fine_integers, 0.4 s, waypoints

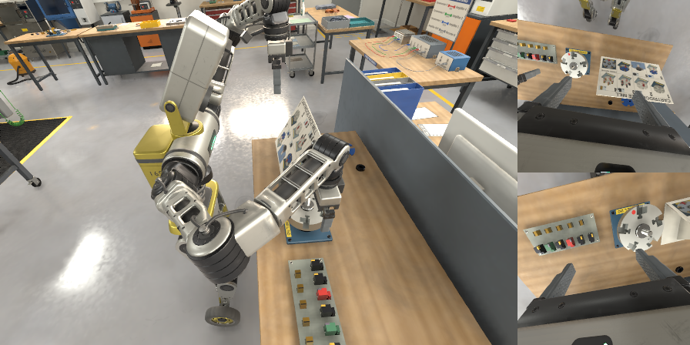R 434 -228 1170, 0 10 -100, -11 99 10, 110. L 329 90 1393, 0 0 -100, 0 100 0, 110. Base. Camera 325 -647 1688, -8 74 -67, 100 4 -7
43351,-22755,116975,-1729,31266,1509,11000,32942,8976,139298,14,-31414,36,11000,0,0,0

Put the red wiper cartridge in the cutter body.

45736,-31424,103809,-1529,31274,835,11000,32901,8955,139313,10,-31411,31,11000,-7,1,2
